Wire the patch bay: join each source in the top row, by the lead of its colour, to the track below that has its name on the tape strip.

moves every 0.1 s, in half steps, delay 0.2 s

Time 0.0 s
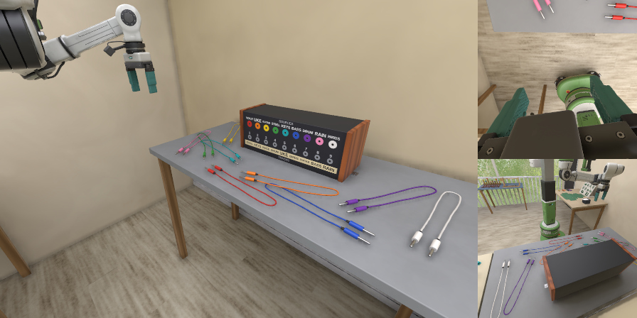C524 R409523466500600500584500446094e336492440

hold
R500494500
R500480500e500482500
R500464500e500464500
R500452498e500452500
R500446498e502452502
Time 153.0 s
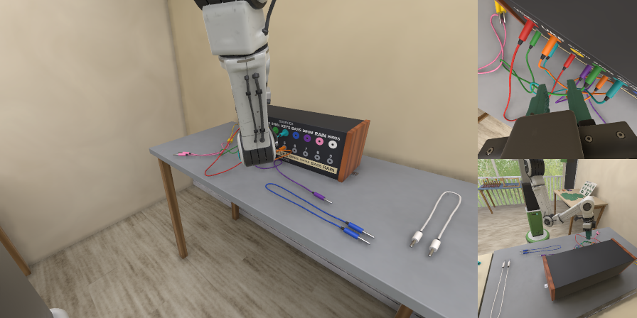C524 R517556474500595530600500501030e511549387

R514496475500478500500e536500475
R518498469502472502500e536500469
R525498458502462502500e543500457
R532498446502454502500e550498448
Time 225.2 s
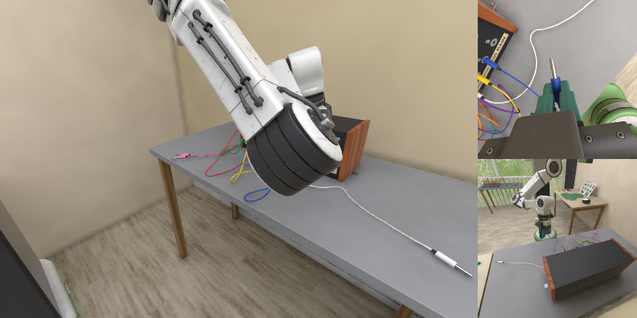C524 R556557399526597501502500400012e517520318

R479496548498480500500e492540559
R471498570500470500500
R460498591500460500500e549502547
R457504605500454500500e579478540
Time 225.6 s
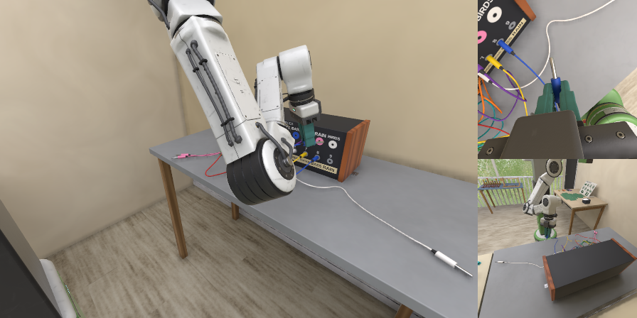C524 R551556409526597504518500402012e509537334

R464512607502454500500e599456535
R475524604502454500500e585462542
R487536601502454500500e558480552
R500546586502460500500e536492548
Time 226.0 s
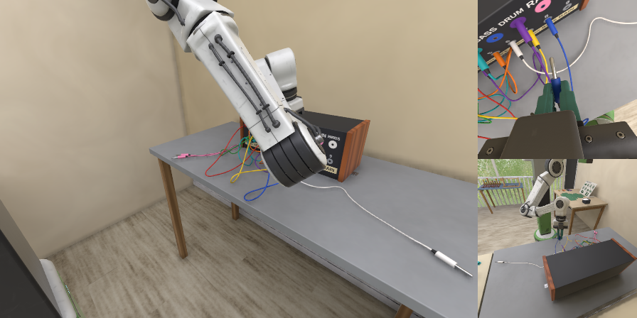C524 R543558431523597512549499413012e524534343

R511546569502470500500e525494536
R513538545502480500500
R512524525502488500500
R507512510
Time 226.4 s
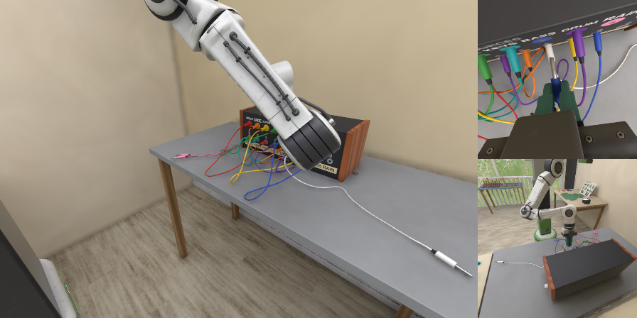C524 R543567448519597518570499428012e533531354

hold
R500500500
hold
hold
R506500504
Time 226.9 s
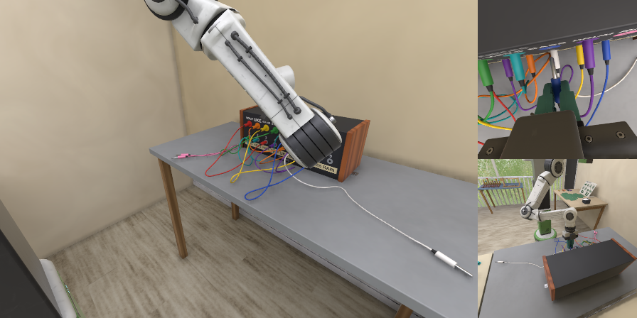C524 R544569450518596519572500431012e534531355

R511500509498500502500
R513500513
R513498513
R511498511
R511500511
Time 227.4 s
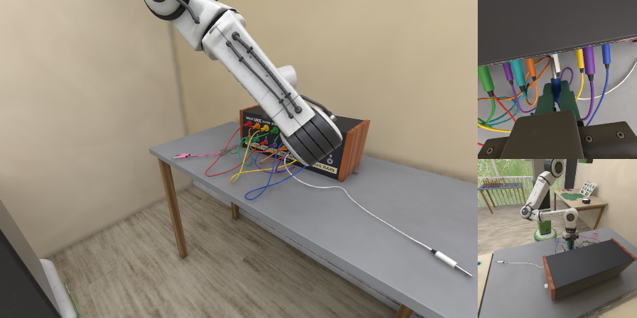C524 R546569452517597518572500431012e535530357

R513500513
R515498517
R519498519
R522498522
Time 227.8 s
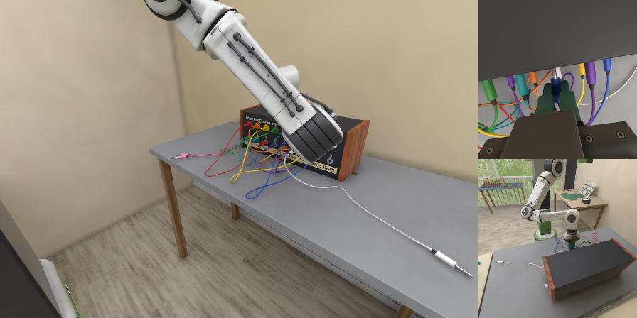C524 R548569454517597518572500431012e536530360

R524498524
R526498526
R519498519
R515498515
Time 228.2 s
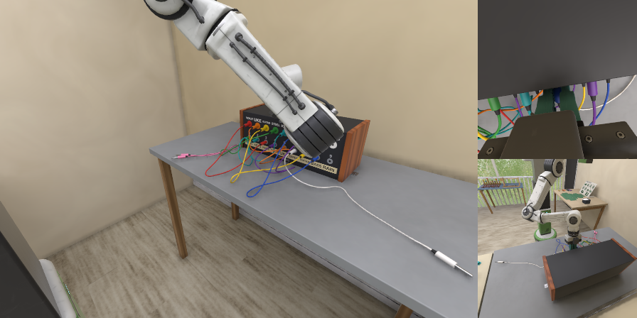C524 R551569457516597517572500431012e538529364

R506498506
R500498498
R498498498
R498498498
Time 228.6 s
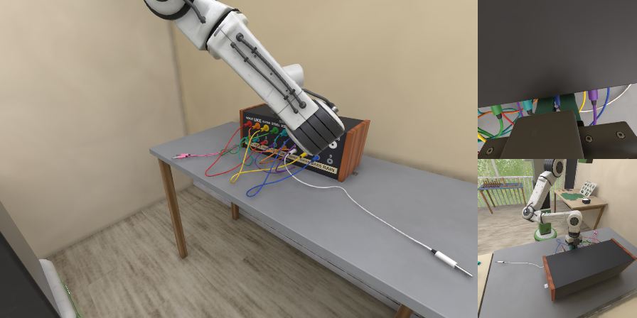C524 R552569458516597516572500431012e539529365

hold
hold
R498498498500500500518
hold
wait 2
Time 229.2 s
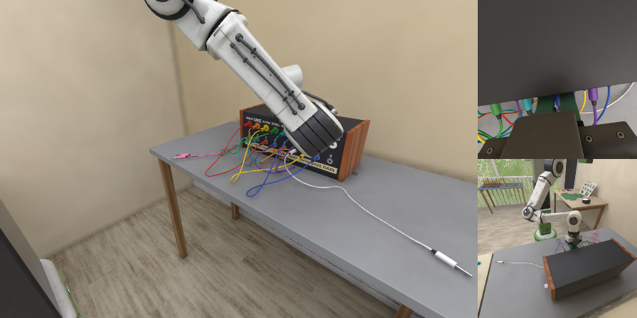C524 R552569458518597518572500431012e538529364

hold
hold
R500500500
hold
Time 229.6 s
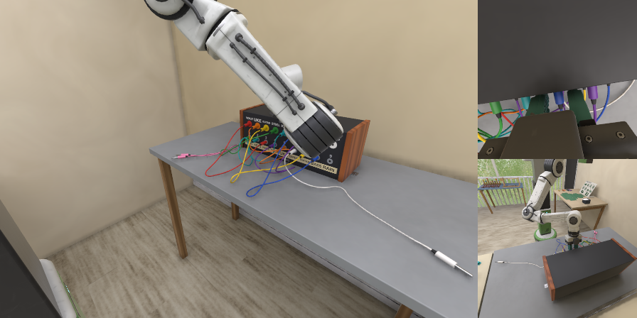C524 R552569458518597518572500431030e538529364

R498494500500498500500
R492484499500496500500e508492497
R476472500500490500500e512488497
R454462503502480500500
R430460509502466498500
R411462516504454498500
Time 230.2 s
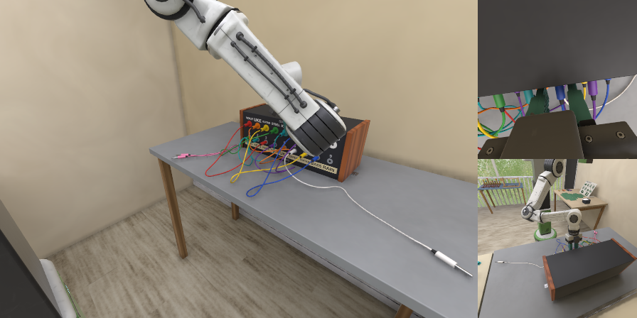C524 R550566458517597519575500433030e539528363

R397474523504446498500
R390488528504442498500e516490527
R386500530504440500500
R386506532504440500500
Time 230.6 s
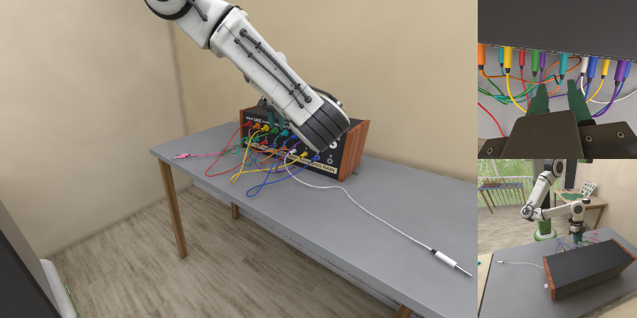C524 R532559461512596526591500459030e541526366

R388512532504440502500
R388518532504440502500
R388522532506440502500
R388524532506440502500
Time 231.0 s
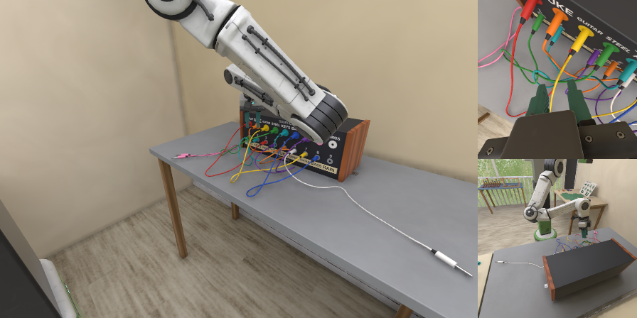C524 R508560468500595531600500502030e544525375

R390524532504440502500
R390526532504440504500e494494577
R392528532504440504500e488492579
R394530530504442504500e482494582
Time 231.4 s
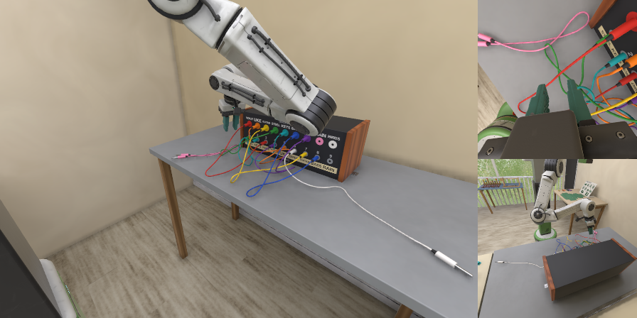C524 R488564474487594531592500539030e543525388

R392532530504442504500
R394534530504440506500
R396536530502440506500
R398538527502442506500
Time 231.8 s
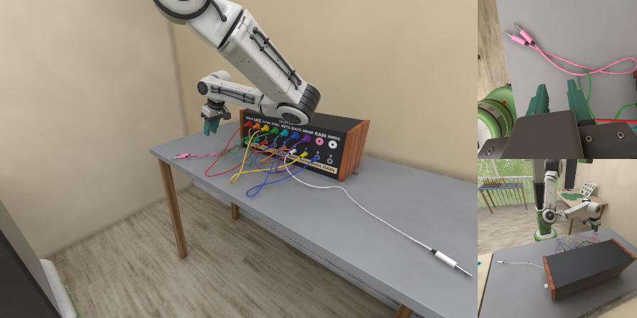C524 R465571480473593525567500574030e539524406

R406540525502448504500
R419540522502456504500
R439534518502468504500
R461524513500480502500
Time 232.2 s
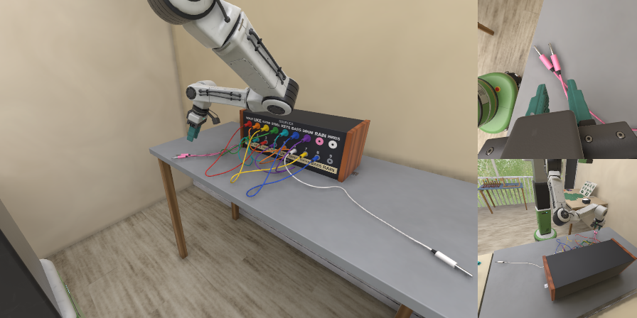C524 R441580487461591510525500597030e529522425

R480514507500490502500
R494506502
hold
hold
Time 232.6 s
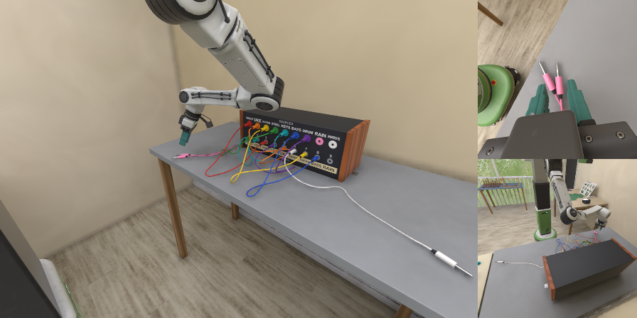C524 R431586489458591503508500600030e521522433

R488510501500504500492
R476524504500506498500e476510508
R462538507500508498500e463516511
R457546509500508500500
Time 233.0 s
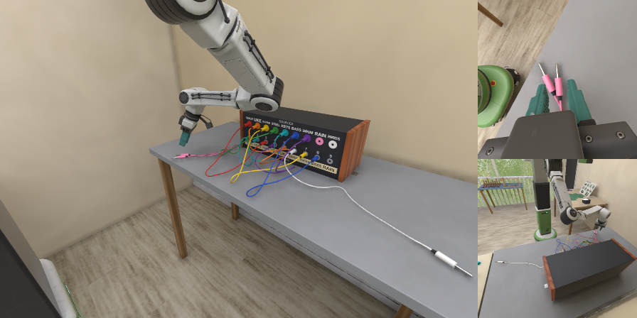C524 R430586490457590504509500600030e521522433

R464546505500506500500
R484538503502504500500
R500530500
R510524499
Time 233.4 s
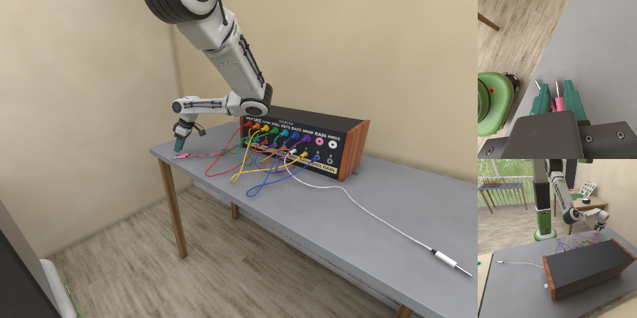C524 R422596491458591505513500599022e512526435

R520514497
R530504494
R534500494
R534500496
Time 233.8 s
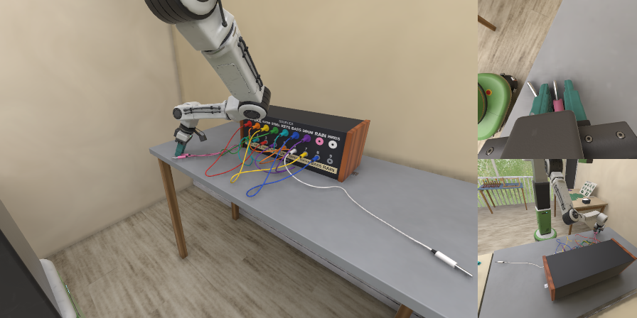C524 R424601491458591506514500599022e512528433

R528500496
R522498496
hold
hold
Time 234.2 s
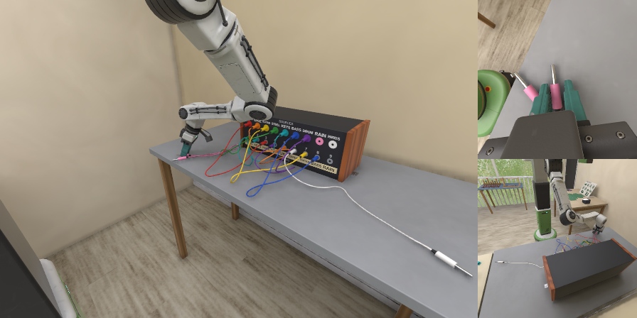C524 R430601490458591507514500599022e517528429

hold
R500500500500500500478
hold
hold
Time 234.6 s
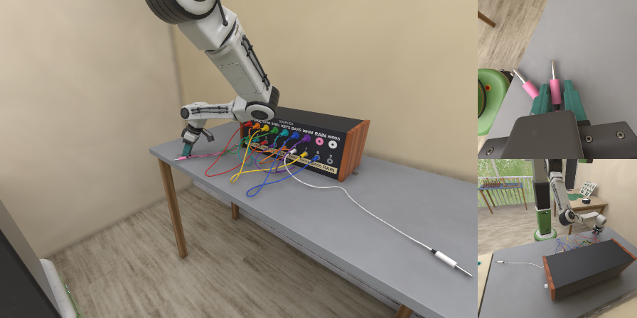C524 R432601489458591506514500599022e518528429

hold
hold
hold
hold
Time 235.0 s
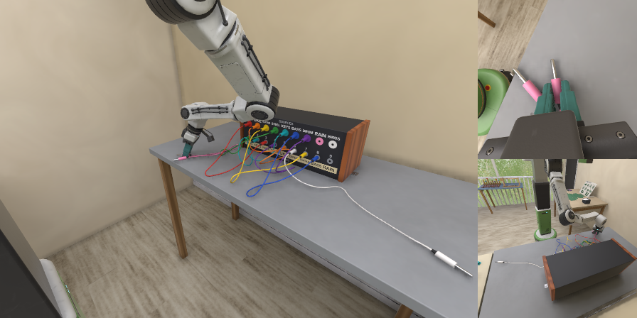C524 R432601490458591506514500599013e518528429

hold
Re496506494
Re484528477
Re471546460
R500500500e461552455
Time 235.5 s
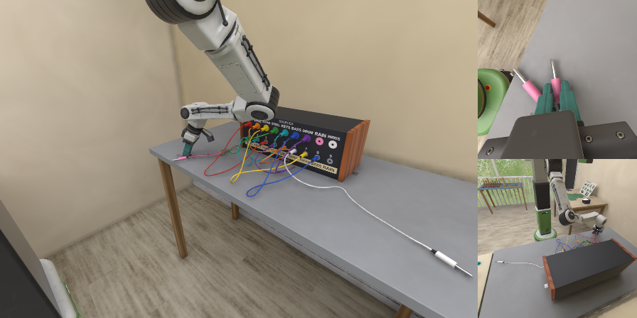C524 R432601489458591506514500599013e517528428

Re455548455
Re453546457
Re449542462
Re447538464
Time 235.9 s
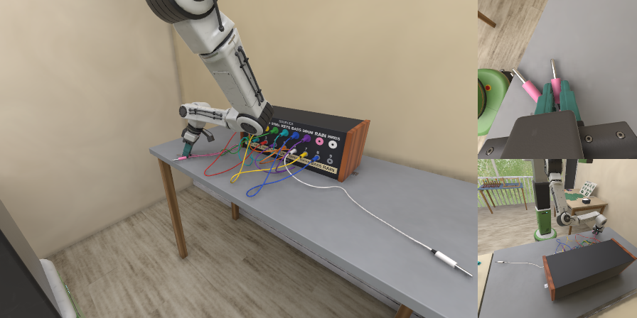C524 R432601490458591506514500599013e510538420

Re446532468
Re446526472
R500498500e448522476
Re452520477
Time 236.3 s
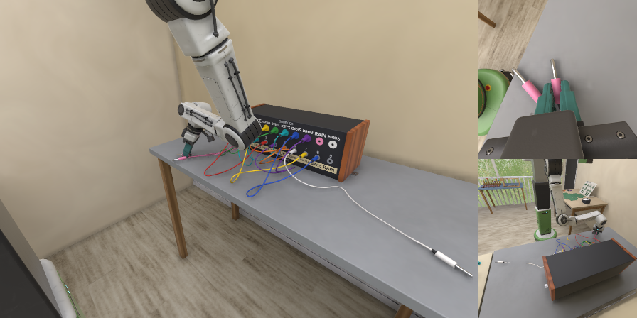C524 R432601490458591506514500599013e499546412

R504492500500502500500
R508482497500504500500e485508487
R522460494500514500500
R531442490500526500500
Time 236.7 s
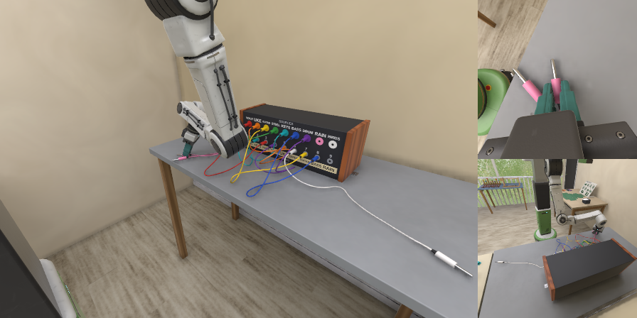C524 R432600489458591506515500599013e490550407

R547430483500540500500
R560424472500552500500
R569428461500560500500
R577434454500562500500
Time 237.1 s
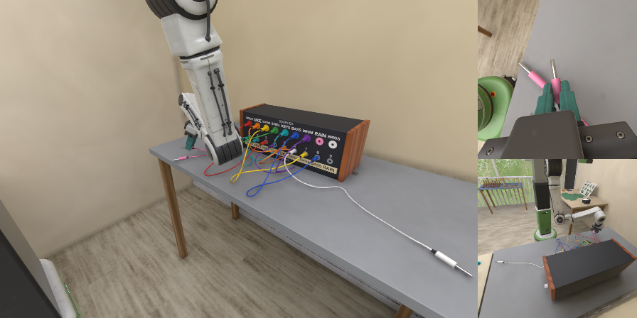C524 R439589487460590514532500595013e486553399

R583444450498564500500
R586454444498566500500
R588462438498566500500
R589466433500564498500
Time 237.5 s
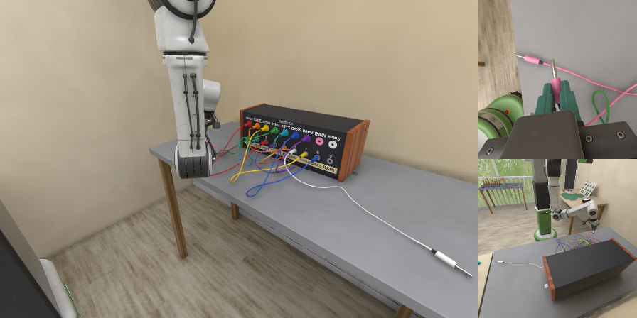C524 R455575478469590530570500572013e465555383

R589472431500564498500e421476464
R591476431500566498500e430476473
R593480429500566500500e440476480
R593482429500566500500e451480489
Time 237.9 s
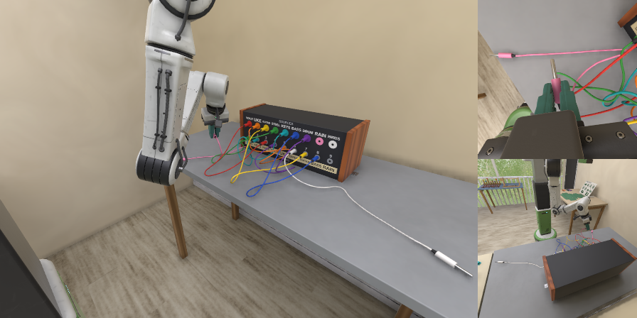C524 R473568465486590541595500532013e447552373

R580488438500556500500e464484497
R563492453500542498500e476488502
R551496462500534498500e482490505
R548496464500532500500e462482531
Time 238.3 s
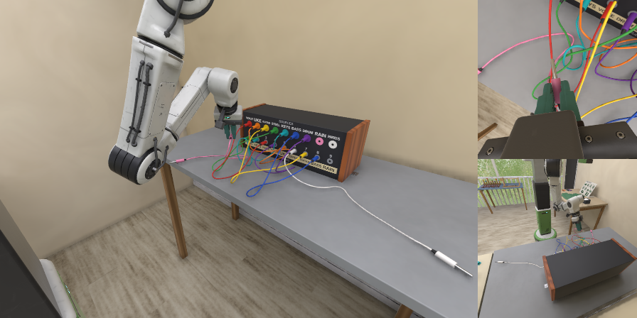C524 R492565450505590543599501488013e436547371

R546498465500532500500e435468571
R544498469500530500500e425454602
R542498471500528498500e438450611
R542498469500528498500e459452605
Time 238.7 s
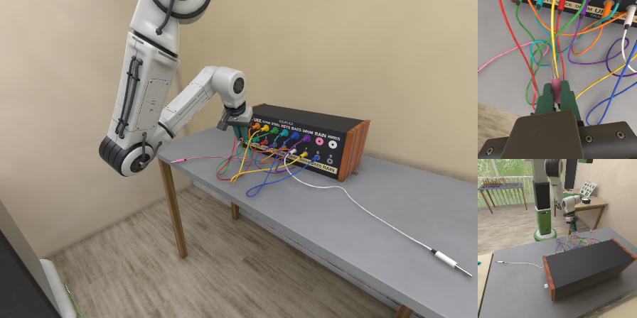C524 R502564442515590541593501464013e427543378

R548500464500528498500e481462598
R567504451500532500500e513478597
R586508440500534500500e550508577
R596512437500526500500e581540540
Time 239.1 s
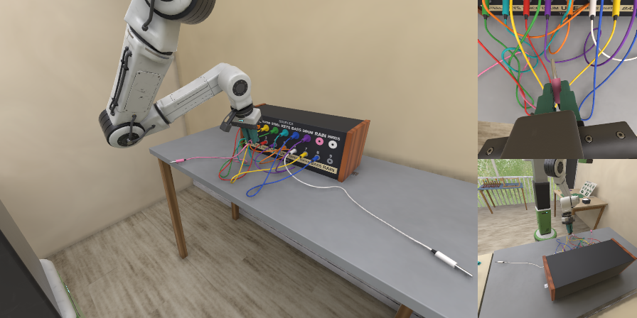C524 R511564436523590537584500446013e418534400

R598516443500516498500e599556511
R599522449e606558492
R599528459500502500500e607554478
R600534471e602548463
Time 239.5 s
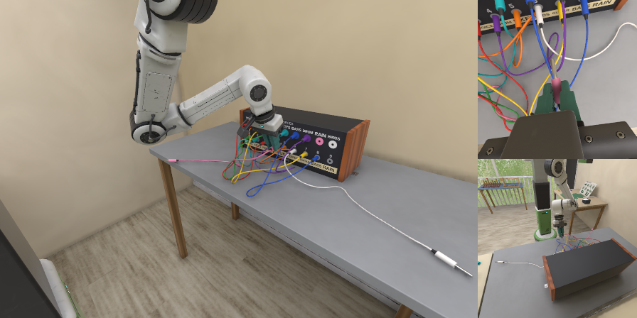C524 R530566424530590532572500431013e433540410

R599540485e595542449
R596546503
R591548517
R578544528
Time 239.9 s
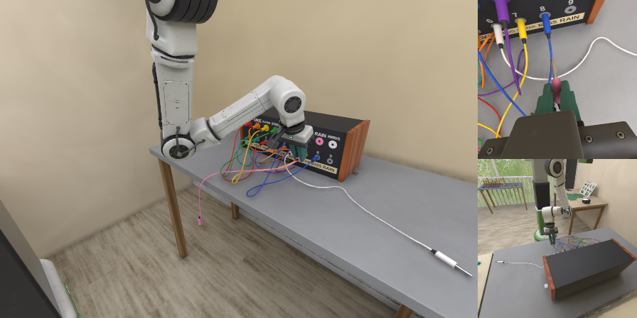C524 R551574417530590532572501430013e455550403

R563538534
R542528531
R526516524
R511506513
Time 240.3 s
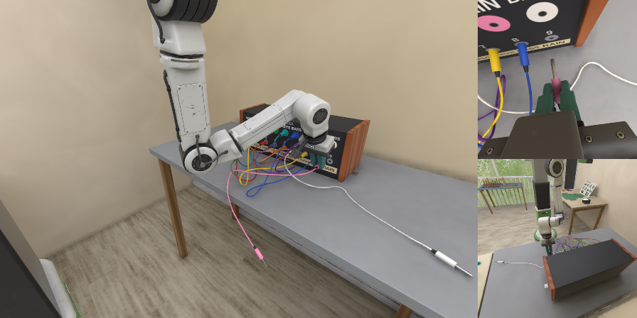C524 R568583422530590531572500430013e471555392

hold
hold
hold
hold
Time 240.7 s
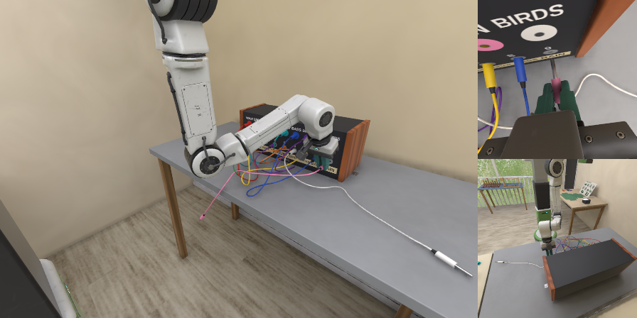C524 R572586424530590532572500430013e474555389

hold
hold
hold
R502500504
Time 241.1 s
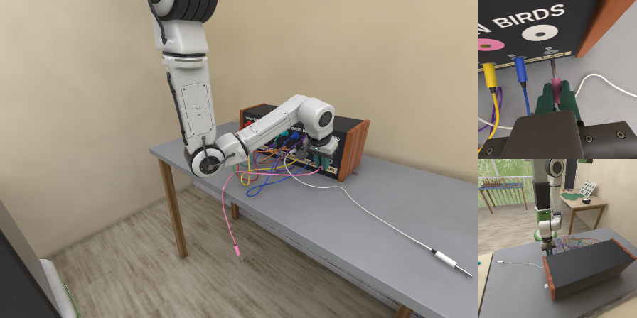C524 R572585425530590532572500430013e474555389

R507500508
R511500511
R513498511
R511500511
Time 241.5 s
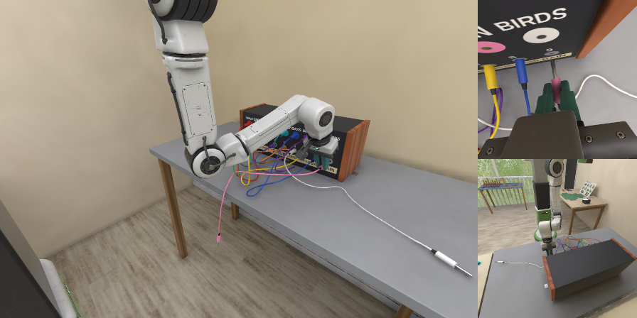C524 R572586425530590532572500430013e475555388

R509500509
R506498506
R502498504
hold
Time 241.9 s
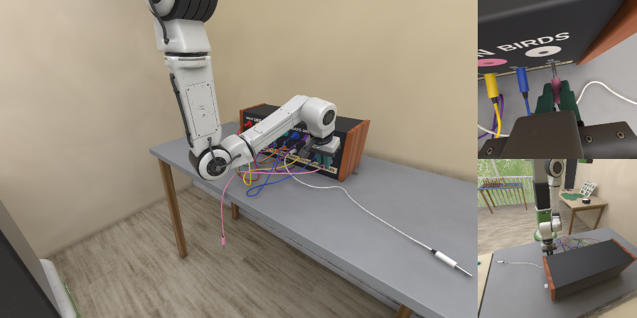C524 R575586428530590532572500430013e479556386

hold
hold
hold
R507500508
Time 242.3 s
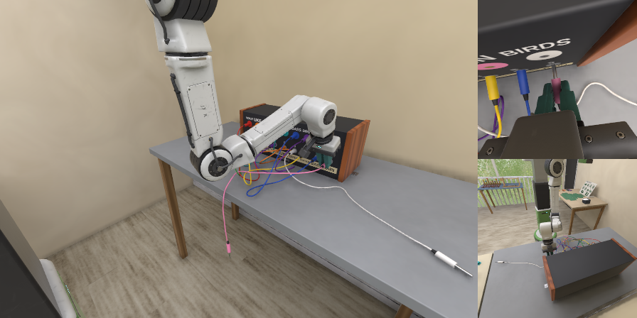C524 R575586428530590532572500430013e479556385

R515500515
R520498521
R522498522
R524500524
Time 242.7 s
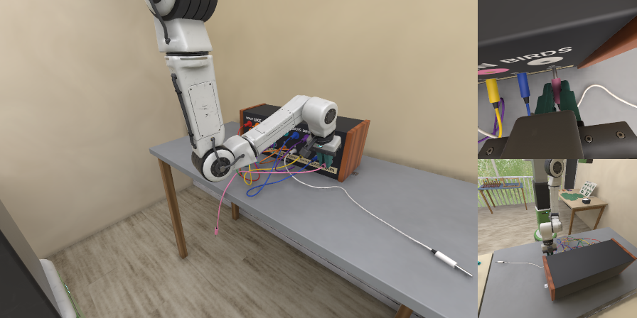C524 R576586429530590532572500430013e482556383

R526498526
R520498521
R515496517
R506498506
